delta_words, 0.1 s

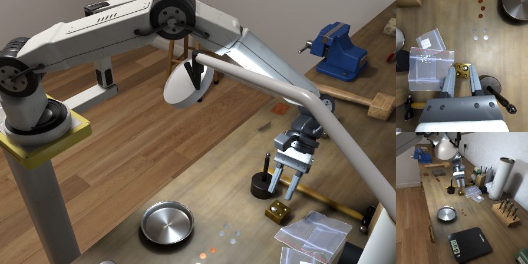R 176 595 546, -36 77 -53, -83 0 56, 26. Camera 669, 0 63 78, 100 -1 0

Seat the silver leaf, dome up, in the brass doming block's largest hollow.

R right 11 up 27 away 4
